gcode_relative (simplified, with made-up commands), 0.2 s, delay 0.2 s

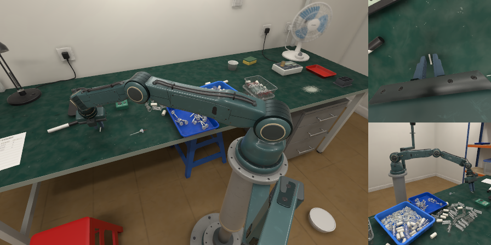R 698 -2 26, 22 -28 -93, -78 -62 0, 17. Camera 55 424 624, 31 -68 -66, -91 -42 0

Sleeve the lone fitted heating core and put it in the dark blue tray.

G91 G1 X-0.3 Y0.3 Z-1.3
